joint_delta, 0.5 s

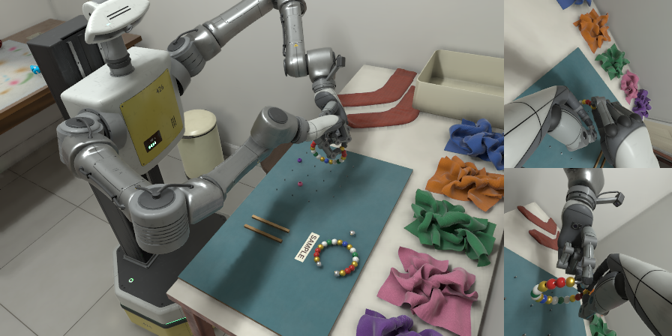R joints 85 43 -81 114 27 -44 55, 661 92 116, 48 18 -86, 43 81 41, 0, tips 18 41 122, 19 64 123, 7 49 68, -11 46 60. L joints 103 76 -105 126 95 -17 138, 613 98 139, 1 -98 -21, -59 -17 79, 1, tips 17 -38 134, 17 -63 135, 7 -49 68, -11 -47 60. Torso joints 510. Camera 888 -717 786, -41 64 -65, 89 45 -11

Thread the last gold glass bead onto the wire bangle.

R546504476462665564454500t500507498i501493497m500499501r500499501 L500500500500500500500499t507486495i503517493m500500500r500500500
